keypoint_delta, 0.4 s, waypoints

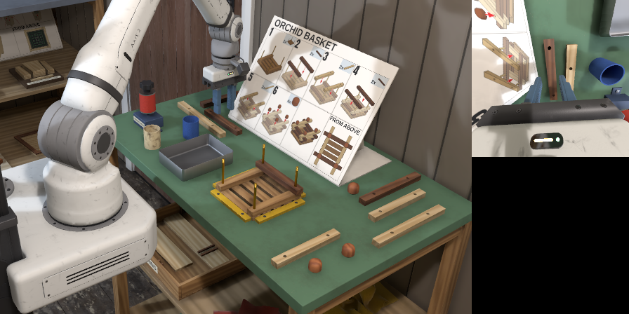R -6 777 1513, 0 100 0, -79 0 -61, 33. Base. Camera 828, 2 53 85, 100 -3 0

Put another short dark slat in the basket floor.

R497534498500500501500500501 B500500500
